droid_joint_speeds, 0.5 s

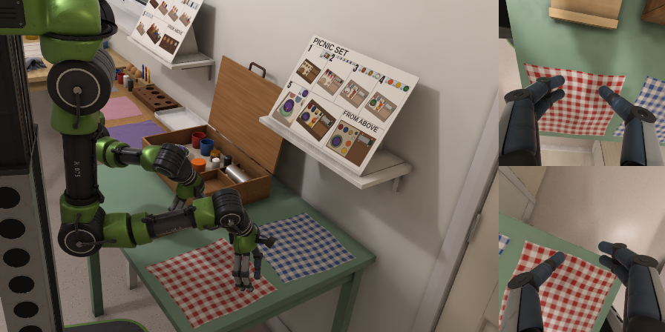R joints 8 -10 116 17 -76 116, 466 -286 121, 13 -34 -93, -66 -73 18, 49, tips 0 -34 146, 12 32 146, -12 33 147. L joints -50 -9 116 -38 -92 -113, 348 6 124, 0 0 -100, 92 39 1, 50, tips 0 34 146, 12 -33 146, -12 -33 147. Torso joints 678. Base. Camera 122 -1214 1027, 27 83 -49, 96 -26 9

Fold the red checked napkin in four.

[0.04, -0.07, -0.08, 0.10, 0.24, 0.58, 0.61, 0.000, 0.000, 0.000, 0.000, 0.000, 0.000, 0.000, 0.000, 0.000, -0.08, 0.09, -0.31, -0.02, 0.13, 0.18, 0.60, 0.000, 0.000, 0.000, 0.000, 0.000, 0.000, 0.000, 0.000, 0.000, 0.000, 0.000, 0.000, 0.000]
